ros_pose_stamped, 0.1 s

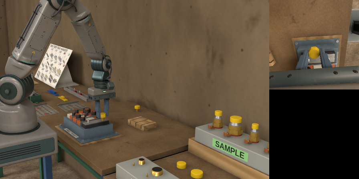R 416 -20 121, 0 -1 -100, -100 -4 0, 28. Base. Camera -293 -1347 629, 53 81 -26, 84 -55 1
pose: {position: {x: 0.4157, y: -0.0200, z: 0.1206}, orientation: {x: 0.720, y: -0.694, z: 0.004, w: 0.001}}
gripper: {position: 0.0281}
base: {forward: 0.0000, left: 0.0000, turn_left: 0.000}

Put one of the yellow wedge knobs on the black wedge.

pose: {position: {x: 0.3835, y: 0.0132, z: 0.1282}, orientation: {x: 0.715, y: -0.699, z: 0.001, w: 0.002}}
gripper: {position: 0.0005}
